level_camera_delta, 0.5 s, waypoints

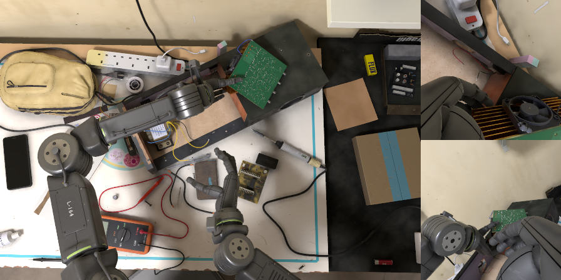R -12 915 113, -69 38 62, 69 9 72, 76, tips 13 -5 104, 18 84 105, 3 83 105, -10 84 102, -23 84 88. L 51 1046 355, 86 35 36, 44 -87 -22, 67, tips 13 1 104, 18 -80 105, 3 -79 105, -11 -79 102, -23 -80 90. Camera 1191, 0 98 19, 100 0 0

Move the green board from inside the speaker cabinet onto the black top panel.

R500500500500500500499t500500500i500500500m500501500r500500500l500500500 L478497489500500500499t500500500i500501500m500500500r500500500l500500500
